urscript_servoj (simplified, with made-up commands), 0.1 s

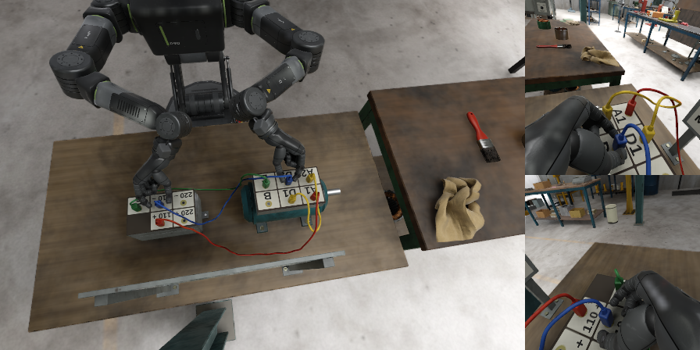R joints 120 10 -100 69 -125 95 -23, 736 -102 922, 68 10 -73, 8 -99 -7, 24, tips 15 20 124, 15 74 125, 6 44 74, -10 40 65, -22 39 57. L joints 118 30 -87 77 44 -99 139, 734 263 985, 68 -4 -73, -6 -100 1, 9, tips 17 -29 125, 16 -61 126, 7 -45 63, -10 -43 56, -22 -42 51. Torso joints 125. Base. Camera 961 112 1647, -34 11 -93, 15 99 6
right: servoj([2.0886, 0.1805, -1.7470, 1.2013, -2.1823, 1.6653, -0.4043])
right: rq_move(192)
right: set_thumb([0.015, 0.020, 0.124])
right: set_index([0.015, 0.074, 0.125])
right: set_middle([0.006, 0.044, 0.074])
right: set_ring([-0.010, 0.040, 0.065])
right: set_little([-0.022, 0.039, 0.057])
left: servoj([2.0670, 0.5303, -1.5197, 1.3399, 0.7763, -1.7232, 2.4242])
left: rq_move(231)
left: set_thumb([0.017, -0.029, 0.125])
left: set_index([0.016, -0.061, 0.126])
left: set_middle([0.007, -0.045, 0.063])
left: set_ring([-0.010, -0.043, 0.056])
left: set_little([-0.022, -0.042, 0.051])
set_torso([0.125])
set_base([0.000, 0.000, 0.0000])

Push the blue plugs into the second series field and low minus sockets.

right: servoj([2.1369, 0.2297, -1.7211, 1.3173, -2.1508, 1.7341, -0.3781])
right: rq_move(186)
right: set_index([0.015, 0.077, 0.125])
right: set_ring([-0.010, 0.040, 0.066])
right: set_little([-0.021, 0.039, 0.059])
left: servoj([2.1082, 0.5895, -1.4893, 1.4335, 0.8012, -1.7902, 2.4088])
left: rq_move(192)
left: set_thumb([0.015, -0.019, 0.125])
left: set_index([0.015, -0.072, 0.126])
left: set_middle([0.007, -0.044, 0.068])
left: set_ring([-0.010, -0.042, 0.061])
left: set_little([-0.022, -0.040, 0.056])
